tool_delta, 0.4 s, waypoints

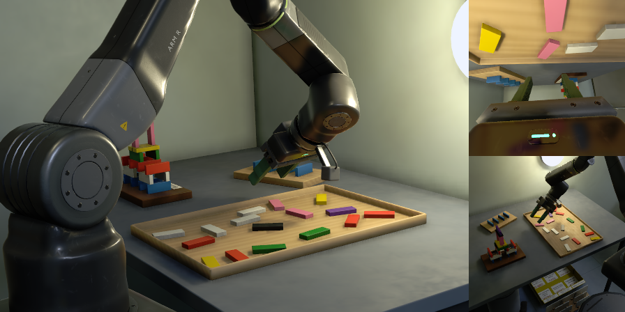R 48 330 1398, -48 64 59, -77 1 -64, 60. Camera 1194, -1 20 98, 100 5 0

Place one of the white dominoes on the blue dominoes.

R535566492504496505500
